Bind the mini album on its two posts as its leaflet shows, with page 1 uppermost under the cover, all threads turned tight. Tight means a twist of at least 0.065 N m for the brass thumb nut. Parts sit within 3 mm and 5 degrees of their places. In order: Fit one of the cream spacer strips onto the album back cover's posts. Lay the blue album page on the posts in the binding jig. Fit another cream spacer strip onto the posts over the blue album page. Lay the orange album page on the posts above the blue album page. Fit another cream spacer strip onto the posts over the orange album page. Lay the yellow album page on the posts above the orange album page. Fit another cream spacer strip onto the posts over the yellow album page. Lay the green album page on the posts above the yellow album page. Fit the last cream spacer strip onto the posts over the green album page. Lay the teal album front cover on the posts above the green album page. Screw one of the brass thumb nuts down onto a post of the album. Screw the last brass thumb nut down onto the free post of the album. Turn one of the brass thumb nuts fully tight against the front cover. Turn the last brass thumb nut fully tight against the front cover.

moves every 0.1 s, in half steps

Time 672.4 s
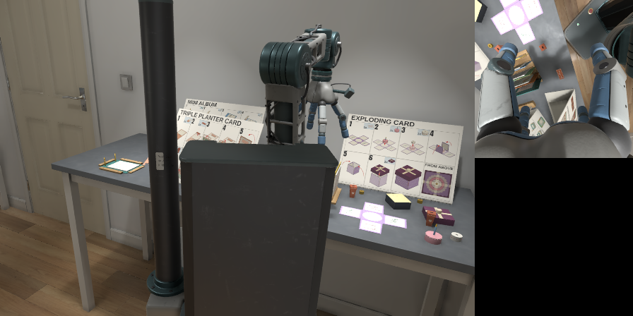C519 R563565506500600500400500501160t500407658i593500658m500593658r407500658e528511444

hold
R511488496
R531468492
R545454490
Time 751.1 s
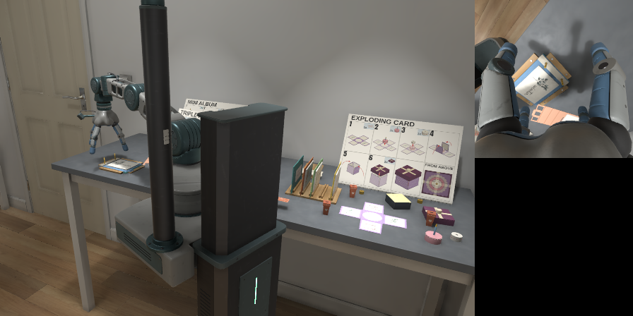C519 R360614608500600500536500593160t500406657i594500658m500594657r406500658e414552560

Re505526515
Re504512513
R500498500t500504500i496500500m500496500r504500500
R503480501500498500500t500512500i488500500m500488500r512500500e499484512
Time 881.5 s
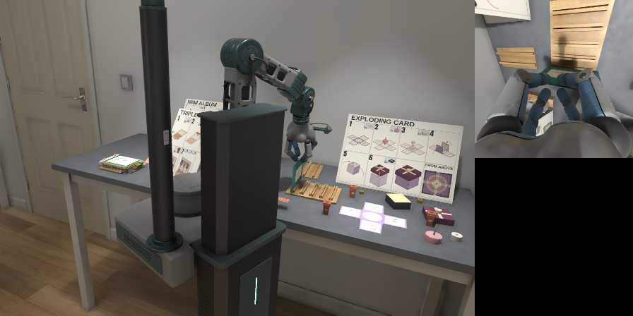C519 R564603559514594531408524468024t500479658i521500658m500521658r478500658e504510501

R495538503
R497520499
R499506498
hold
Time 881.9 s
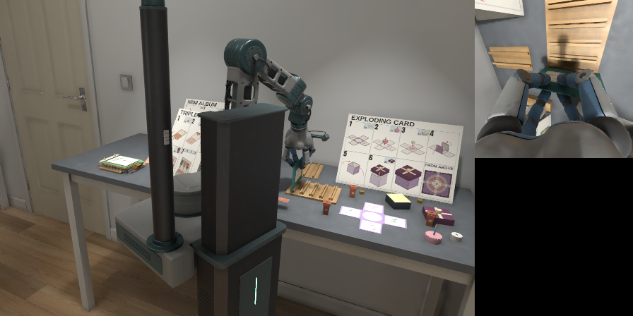C519 R563610559514594531408524468024t500479658i521500658m500521658r478500658e506510502

Rt500506500i494500500m500495500r506500500
hold
Rt500506500i494500500m500494500r506500500
Rt500506500i494500500m500494500r506500500
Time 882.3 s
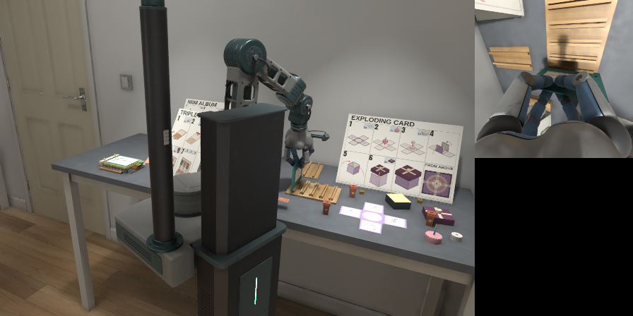C519 R563610559514594531408524468012t500485658i515500658m500516658r484500658e506510502

Rt500506500i494500500m500494500r506500500
Ri494500499m500494499r504500499
Rt500503498i496500498m500496498r505500498
Rt500504497i496500497m500495497r506500497
hold
Rr505500497
Rt500503498m500496498
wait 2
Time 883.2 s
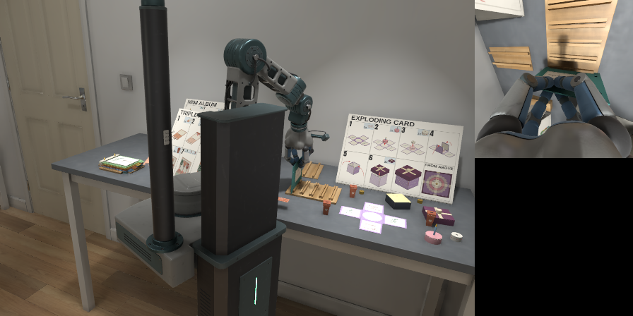C519 R563610559514594531408524468007t500488658i513500658m500513658r487500658e506510502

hold
R500472500
R500442500
R494410505
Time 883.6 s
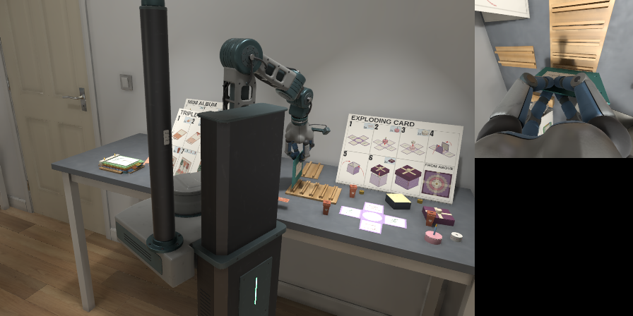C519 R563602559514594531408524468007t500488658i513500658m500513658r487500658e503510500

R485390514
R466386530501500502500
R446394544504500503500
R430410558505498506500e479502493
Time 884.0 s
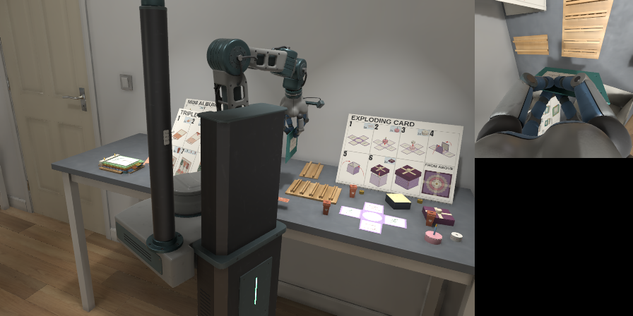C519 R555579566513593533408524469007t500488658i513500658m500513658r487500658e495510497

R418424566506498508500e488502499
R412436571509500509500
R405446575511500510500
R403454575512500512500
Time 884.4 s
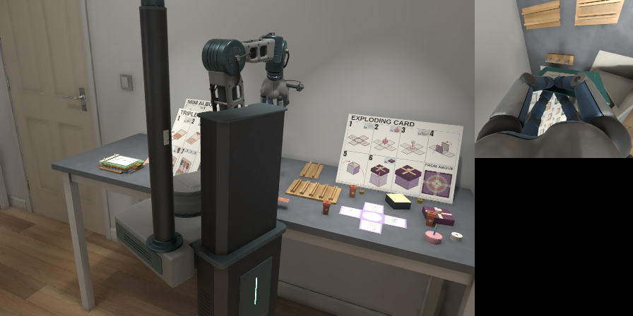C519 R536566582508592539407520471007t500488658i513500658m500513658r487500658e492511497

R402460574512498512500
R400466574513498514500
R398470574513500514500
R398474574512500512500
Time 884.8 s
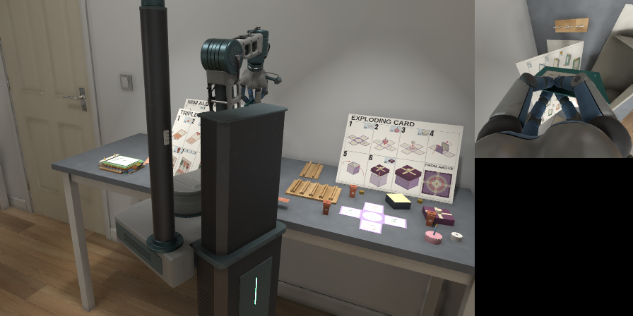C519 R515558598500588547405515472007t500488658i513500658m500513658r487500658e490510501

R395478573512498512500
R392482572512500512500
R393484569511500510500
R390488566512496506500
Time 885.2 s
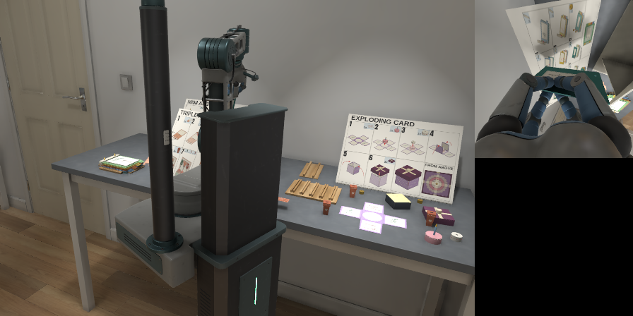C519 R492555613493584554404510472007t500488658i513500658m500513658r487500658e486510508

R387492565511490499500e473498531
R385494562514482493500
R386496559516476488500
R384500554515472481500
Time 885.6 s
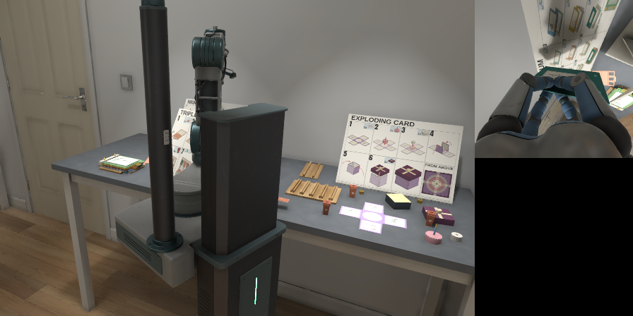C519 R468553627490579561410519461007t500488658i513500658m500513658r487500658e479510515

R380506546515468475500
R377510535517464470500
R374516525516462468500
R375524507514462464500
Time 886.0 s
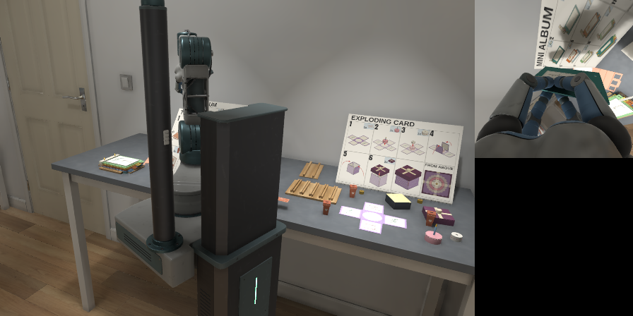C519 R442556635490575565429541442007t500488658i513500658m500513658r487500658e468510522

R377532488514460460500
R382540468512458456500
R392546450510458455500
R402552434510460455500
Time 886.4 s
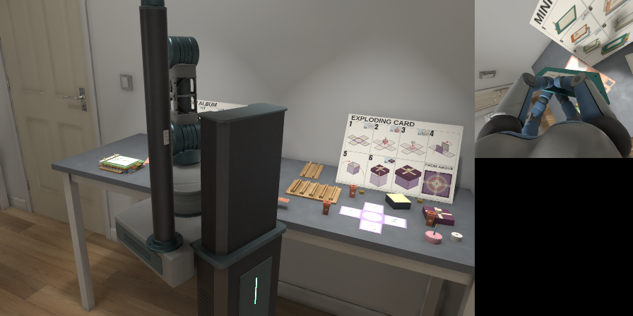C519 R417565627492573568466563430007t500488658i513500658m500513658r487500658e457510521

R410556423510460455500
R420560416508460456500
R425564414506460457500
R428566415505462460500
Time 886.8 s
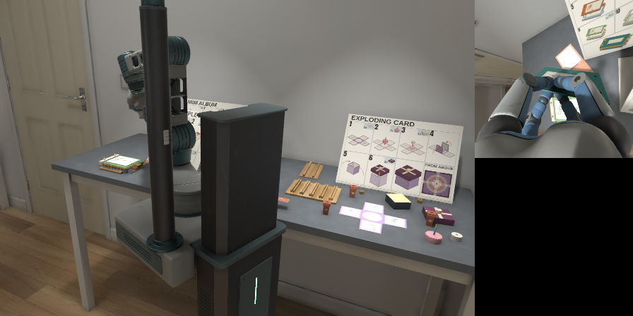C519 R402576612494571571504571429007t500488658i513500658m500513658r487500658e450510516

R424568421506466462500
R417572433505468464500
R407574449506470466500
R403574473507474472500
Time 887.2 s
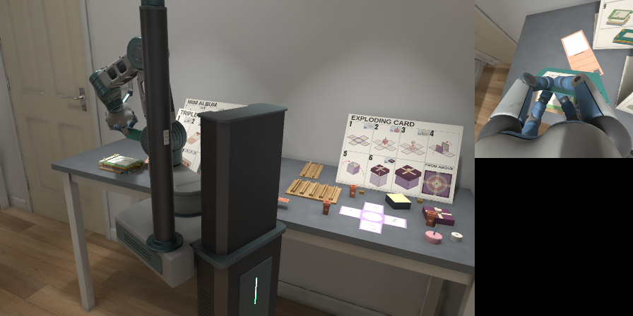C519 R384591598496569572539568438007t500488658i513500658m500513658r487500658e434511516

R404570495506478480500
R425560510503486488500
R451544514502492495500
R476524509
